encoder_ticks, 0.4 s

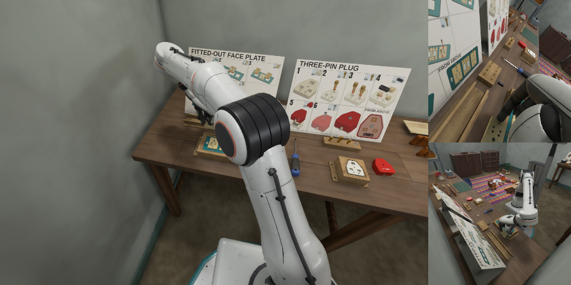R joints -41 36 66 -72 128 88, 574 294 84, 2 2 -100, -5 -100 -2, 32, tips 22 30 177, 21 102 178, 9 64 89, -15 61 80, -31 59 72. Torso joints 342. Base. Camera 18 173 605, 65 13 -75, 20 -98 0
1587,2457,2800,1225,3506,3051,32,22,30,177,21,102,178,9,64,89,-15,61,80,-31,59,72,342,0,0,2048

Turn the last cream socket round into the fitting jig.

1643,2484,2761,1203,3708,3130,16,22,41,175,22,92,176,9,64,89,-15,61,80,-30,59,73,342,0,0,2048
